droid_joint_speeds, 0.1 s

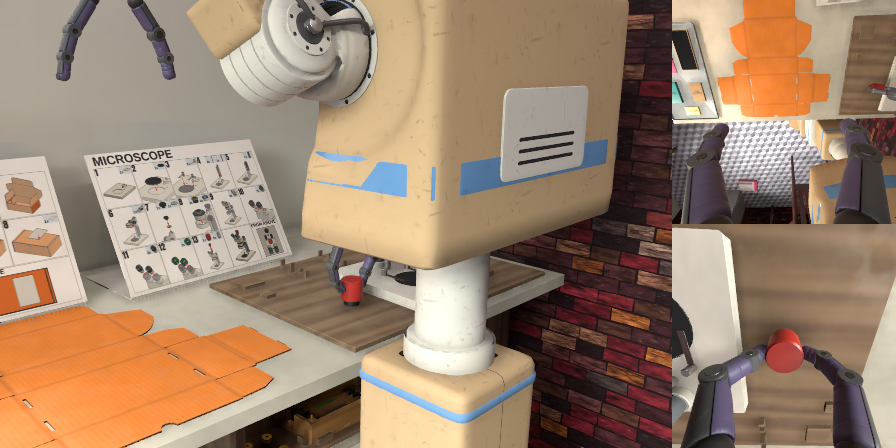R joints 97 5 -127 106 -54 -4 100, 315 -124 51, 1 0 -100, 4 100 0, 34, tips 0 -25 145, 0 25 146. L joints 159 24 -135 97 -79 57 -127, 351 292 438, 0 0 -100, 0 -100 0, 126, tips 0 75 146, 0 -74 147. Torso joints 530. Base. Camera -500 713 452, 70 -68 -24, -70 -72 1

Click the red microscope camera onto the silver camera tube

[0.15, 0.04, 0.10, 0.14, -0.08, 0.09, 0.08, 0.85, 0.000, 0.000, 0.000, 0.000, 0.000, 0.000, 0.00, 0.00, 0.00, 0.00, 0.00, 0.00, 0.00, 0.00, 0.000, 0.000, 0.000, 0.000, 0.000, 0.000, 0.000, 0.000, 0.000, 0.00]
